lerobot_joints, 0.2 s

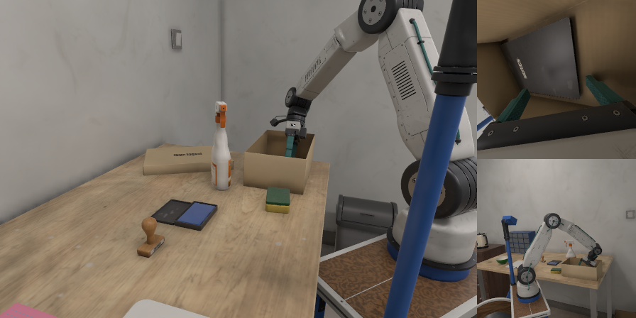R joints 3 26 106 20 71 -59, 729 17 51, -35 34 -87, 62 -62 -49, 110. Camera -82 641 402, 84 -43 -34, -45 -89 2
{"j1.pos": 3.0, "j2.pos": 26.3, "j3.pos": 106.5, "j4.pos": 20.1, "j5.pos": 71.0, "j6.pos": -58.6, "grip.pos": 100}

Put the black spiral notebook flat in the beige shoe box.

{"j1.pos": 3.2, "j2.pos": 25.0, "j3.pos": 105.1, "j4.pos": 19.7, "j5.pos": 73.6, "j6.pos": -57.8, "grip.pos": 100}
